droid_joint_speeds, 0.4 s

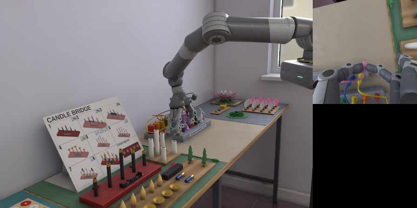R joints -1 81 -56 84 -90 -82 95, 511 -305 92, -20 15 -97, 79 61 -7, 5, tips 0 -15 157, 30 96 176, 0 13 161, -30 104 173. Torso joints 917. Base. Camera 798 1181 570, -9 -97 -23, -99 10 -4

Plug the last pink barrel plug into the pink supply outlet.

[-0.51, -0.23, -0.47, 0.47, -0.27, 0.27, -0.50, 1.00, 0.000, 0.007, -0.005, 0.000, 0.000, 0.000, 0.000, -0.010, -0.010, 0.000, 0.000, 0.000, 0.001, 0.000, 0.000, 0.000]
